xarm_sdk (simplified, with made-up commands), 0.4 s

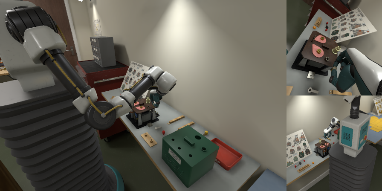R 443 -272 930, 3 6 -100, 42 90 7, 0, tips 17 36 105, 19 56 108, 6 45 62, -10 42 56, -22 42 51. Base. Camera -36 -743 1333, 58 69 -44, 76 -65 -3
arm.set_servo_cartesian([443.5, -271.7, 930.0, 176.2, 0.1, 155.0])
arm.set_gripper_position(0)
arm.move_thumb(17.2, 35.9, 104.9)
arm.move_index(19.1, 55.8, 107.8)
arm.move_middle(6.3, 45.4, 62.3)
arm.move_ring(-10.5, 42.3, 56.1)
arm.move_little(-22.1, 41.8, 51.0)
base.move(0.0, 0.0, 0.0)

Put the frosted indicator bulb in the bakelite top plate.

arm.set_servo_cartesian([438.1, -227.8, 924.5, 174.5, -0.3, 154.9])
arm.move_thumb(19.7, 48.1, 98.9)
arm.move_index(21.3, 42.0, 99.5)
arm.move_middle(6.4, 45.4, 62.2)
arm.move_ring(-10.2, 42.1, 56.2)
arm.move_little(-21.7, 41.8, 51.1)
